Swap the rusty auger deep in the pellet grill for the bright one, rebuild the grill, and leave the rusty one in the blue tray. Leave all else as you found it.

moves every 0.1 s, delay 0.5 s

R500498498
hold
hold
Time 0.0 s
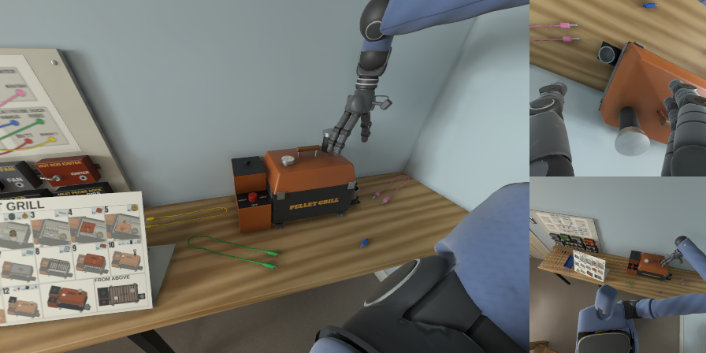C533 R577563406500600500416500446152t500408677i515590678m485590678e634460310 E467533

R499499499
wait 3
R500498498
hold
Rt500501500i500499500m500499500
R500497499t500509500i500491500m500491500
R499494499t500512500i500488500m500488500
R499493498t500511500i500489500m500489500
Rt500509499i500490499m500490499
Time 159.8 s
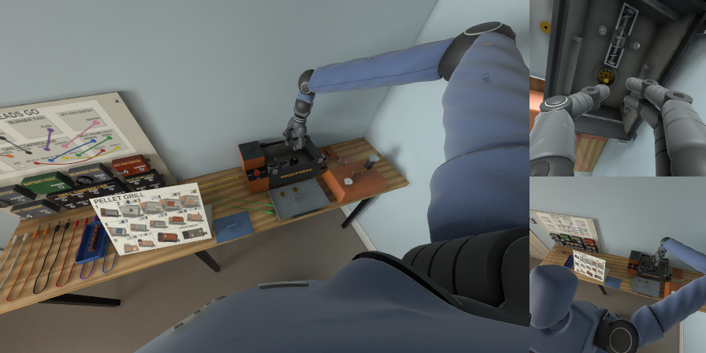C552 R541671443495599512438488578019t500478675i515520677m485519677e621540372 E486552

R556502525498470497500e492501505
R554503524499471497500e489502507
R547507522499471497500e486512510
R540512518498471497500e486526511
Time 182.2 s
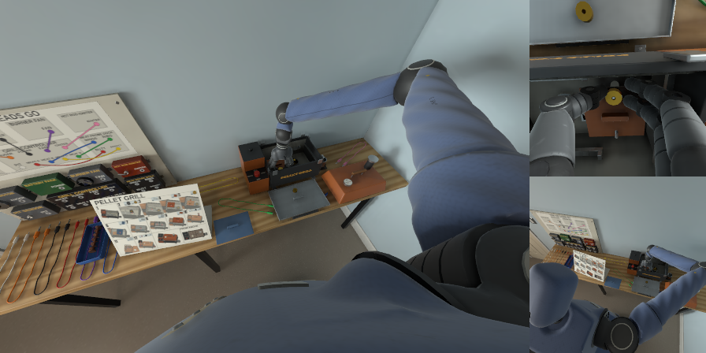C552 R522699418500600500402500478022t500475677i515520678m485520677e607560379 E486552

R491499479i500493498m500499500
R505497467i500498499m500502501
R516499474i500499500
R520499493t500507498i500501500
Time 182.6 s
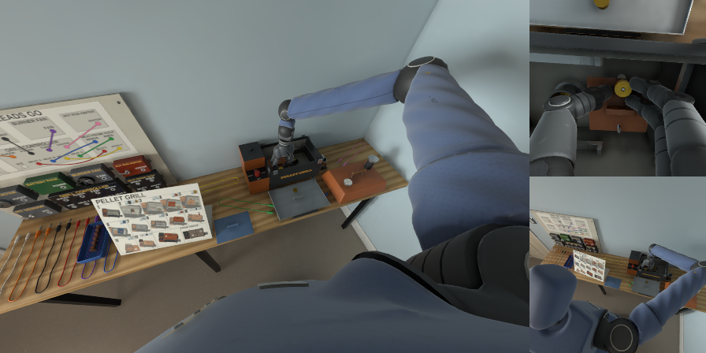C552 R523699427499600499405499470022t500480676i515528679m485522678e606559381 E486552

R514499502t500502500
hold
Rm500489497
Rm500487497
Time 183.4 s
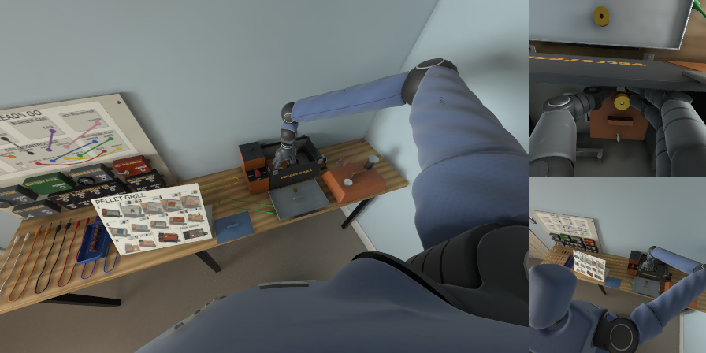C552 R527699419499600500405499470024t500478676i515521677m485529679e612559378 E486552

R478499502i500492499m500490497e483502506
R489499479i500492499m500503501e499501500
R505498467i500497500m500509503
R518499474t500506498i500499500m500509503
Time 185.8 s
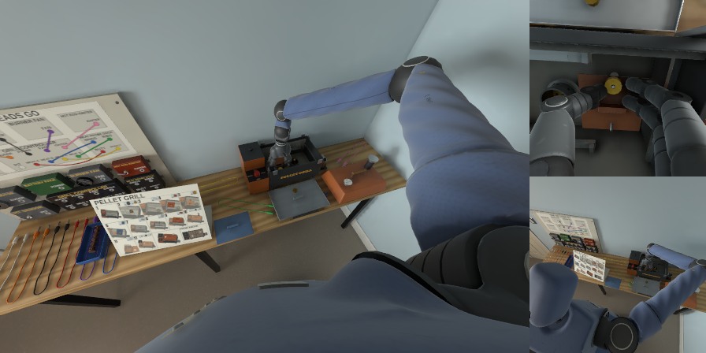C552 R522699420500600500404500470025t500472678i515520678m485519677e606559379 E486552

R478499503t500499500e480499508
R490498479i500494499m500499500
R505497467
R518499475t500506499i500499500m500502500
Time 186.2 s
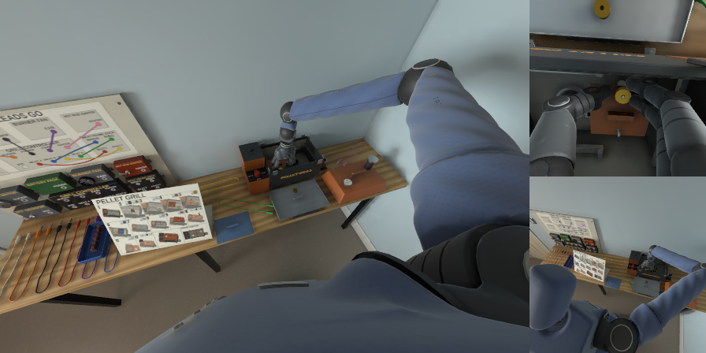C552 R525699426500600499405499470025t500478676i515527679m485524678e607560381 E486552

R520499496t500508499
R509499520t500502500i500501500
R495500532
R482500521m500489498e476503510
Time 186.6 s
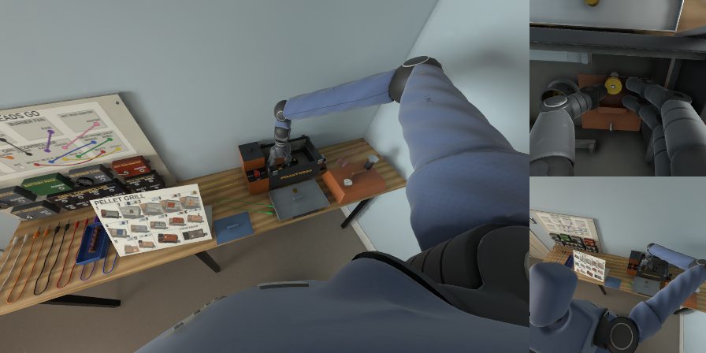C552 R522699420500600500404500470026t500472677i515521678m485519678e607558379 E486552

R478499502i500493498m500495499e482501507
R490498479i500493498m500499500e500502500
R505498467i500498500e515501494
R518499474
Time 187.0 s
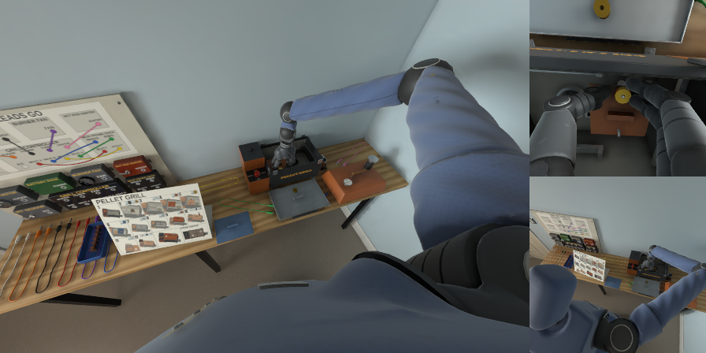C552 R525699424499600499405499470024t500478676i515523678m485528679e609559380 E486552

R520499496t500507498i500501500
R509499520t500502499i500501500m500501500
R495500532m500494499
R482500522m500490497
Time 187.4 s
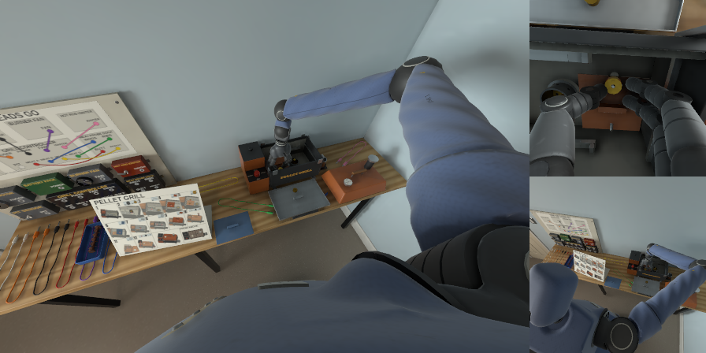C552 R522699420500600500404500470026t500472678i515520678m485520677e606558379 E486552

R478499502i500493499m500494499e482502507
R490499478i500494499m500499500e498499501
R505497467
R517498475i500499500
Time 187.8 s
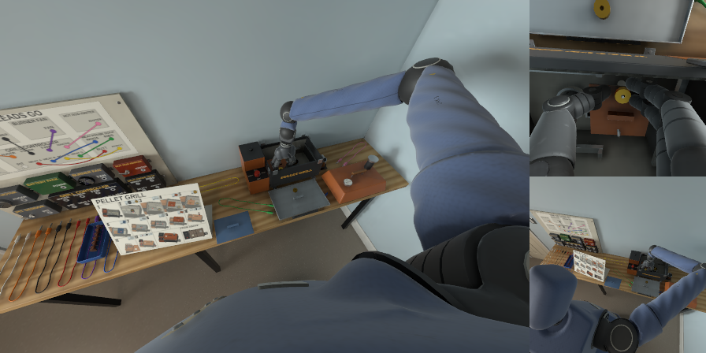C552 R525699426500600499405499470026t500478676i515528679m485525679e607559381 E486552

R520499497t500507499i500501500
R509499520t500502500
R495500532
R482499521t500499500m500489497e476501510
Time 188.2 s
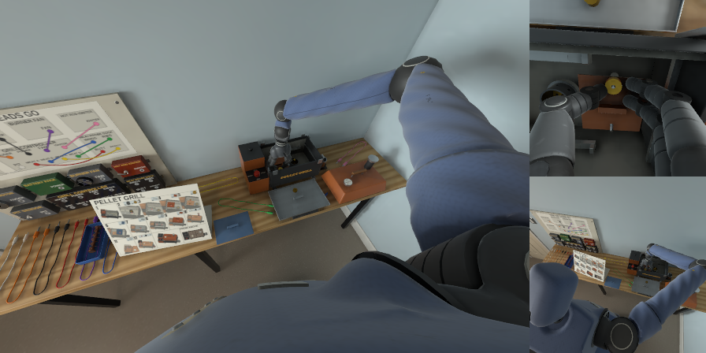C552 R521699422500600500404500470027t500471678i515521678m485520678e604558380 E486552

R477498503m500494498
R489499479i500493498m500498499
R506498467i500498499m500501500
R519499473t500506499i500499500m500502501
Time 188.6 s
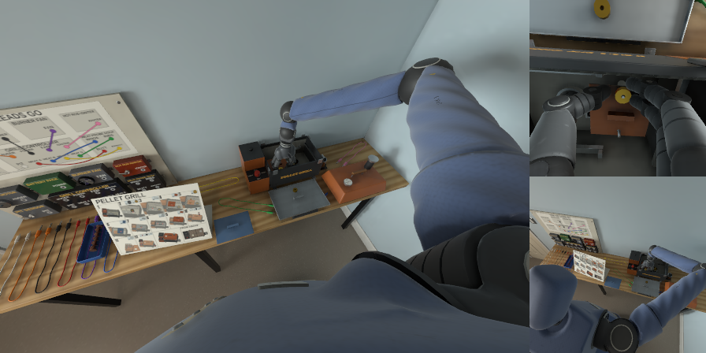C552 R525699426500600499405499470026t500478676i515527679m485525679e607559381 E486552

R521499495t500508498
R509499520t500503499e499499500
R495500532t500501500e481500508
R482499522t500499500m500489497e476502510
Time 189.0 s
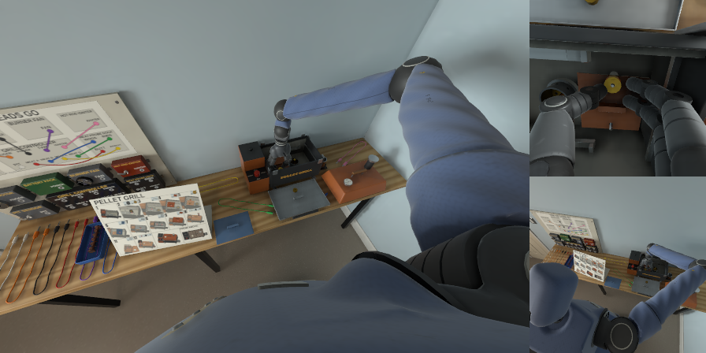C552 R522698420500600500405500470027t500471678i515521678m485520677e607558379 E486552

R477498504m500493498e482504507
R489499479i500493498m500498499e501503499
R505498467501500500500i500498499e517500493
R519499474500497500500m500502501
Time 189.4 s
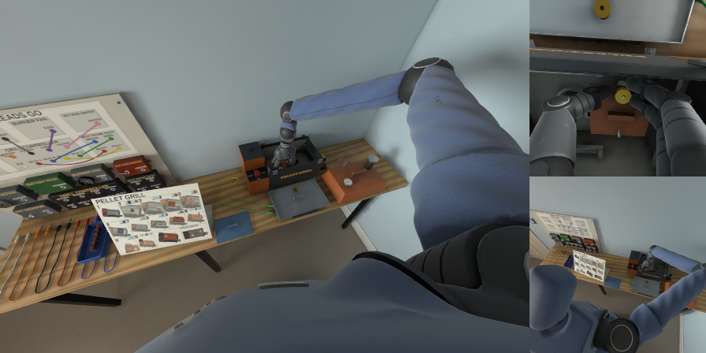C552 R525699425500600499405499470026t500478676i515527679m485525679e606559381 E486552

R521498494500493500500t500508499i500501501m500502501
R508498517500492500500t500503500i500501501
R494500528499492500500t500501500
R486500517500492500500t500499500m500490498
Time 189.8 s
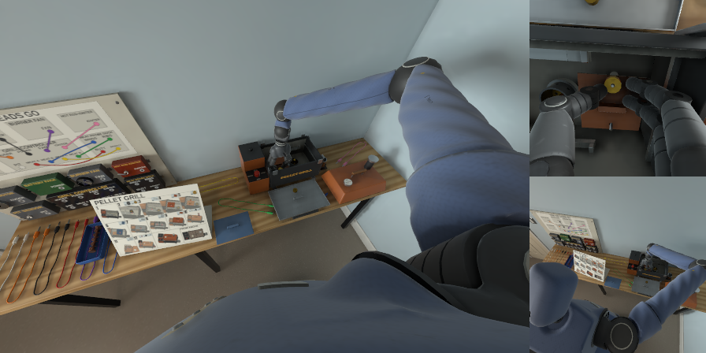C552 R522699420500600500405500470027t500471677i515521678m485519677e606558379 E486552

R486499500501491500500
R496499492501491500500i500494498m500498499e496497502
R504499491500492500500m500501500
Ri500499499
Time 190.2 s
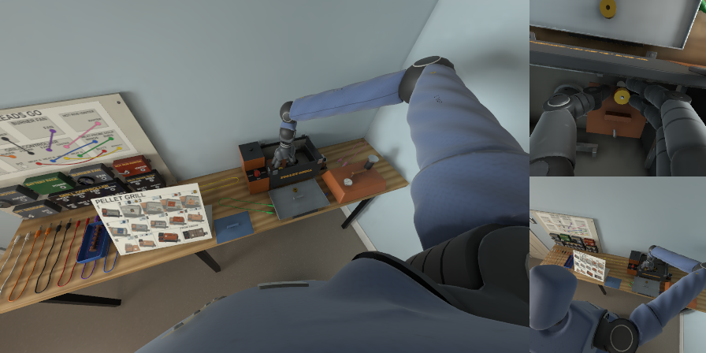C552 R525699425500600499409499459025t500478676i515525679m485525679e606558381 E486552

R501499497500499500500
Ri500501500
Rt500504500i500496500m500495500
hold
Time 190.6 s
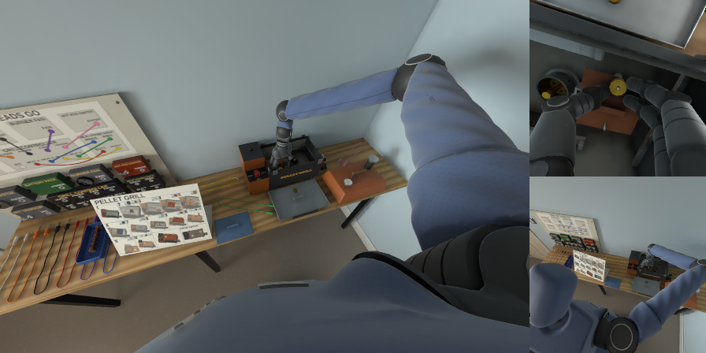C552 R523699424500600500415500448021t500477676i515521678m485520678e605557380 E486552

Rt500501500m500495500
Rt500501500i500501500m500499500
Rt500508497i500495498m500495498
Rt500515494i500490496m500490496
Rt500520492i500486495m500486494
